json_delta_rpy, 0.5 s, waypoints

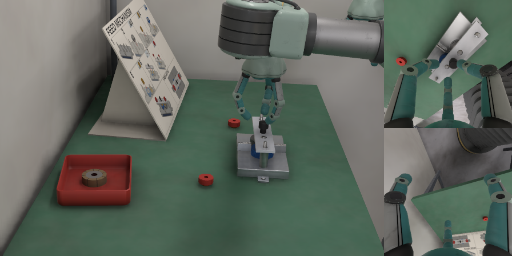R 501 -146 173, 0 0 -100, 0 100 0, 142, tips 0 -82 147, 71 41 147, -71 41 147. L 443 279 114, 0 0 -100, 44 -90 0, 40, tips 0 29 147, 24 -14 147, -24 -14 147. Base. Camera -421 1199 605, 70 -59 -39, -63 -77 3

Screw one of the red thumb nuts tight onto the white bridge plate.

{"right": {"position": {"x": -0.4, "y": 0.8, "z": 0.3}, "rotation": {"roll": 0.0, "pitch": -0.1, "yaw": 0.0}}, "left": {"position": {"x": -16.3, "y": 130.2, "z": -11.0}, "rotation": {"roll": 0.5, "pitch": 0.0, "yaw": 47.9}, "grip": 0.31, "thumb": {"thumb_x": 0.0, "thumb_y": 1.4, "thumb_z": 0.0}, "index": {"index_x": 1.7, "index_y": -1.2, "index_z": 0.0}, "middle": {"middle_x": -1.7, "middle_y": -1.2, "middle_z": 0.0}}, "base": {"forward": 0.0, "left": 0.1, "turn_left": 0.0}}
